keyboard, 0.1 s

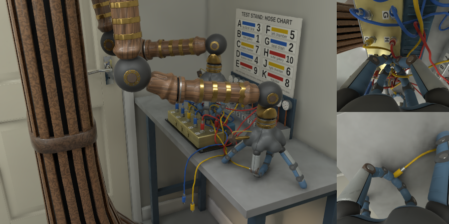R 295 643 1005, 0 100 0, 59 0 81, 0, tips 0 -9 160, 137 -1 165, 0 9 159, -135 0 166. L 151 549 1303, -8 100 -5, 38 7 92, 7, tips 0 13 178, 13 -2 177, -1 -14 179, -14 0 179. Camera 1485, -1 38 93, 100 3 0

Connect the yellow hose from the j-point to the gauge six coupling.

L> x7
